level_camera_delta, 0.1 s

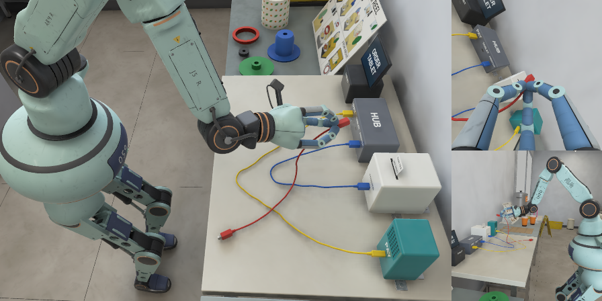R 195 572 527, 92 28 26, 37 -48 -79, 1, tips 0 -8 147, 6 3 145, -8 7 147. Base. Camera 812, -4 78 63, 100 5 0

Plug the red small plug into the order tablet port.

R506523559500481502499t500506497i495497497m507494496
